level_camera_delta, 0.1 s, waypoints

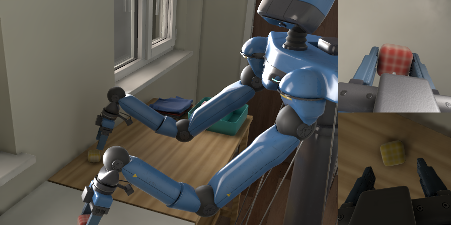R -261 788 1524, -31 95 -4, -18 -2 98, 77. L -209 765 953, -38 91 -14, -35 0 94, 56. Base. Camera 875, 2 39 92, 100 -4 0

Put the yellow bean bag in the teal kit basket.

R482528498500500489500 L500500500500500500497 B500500501
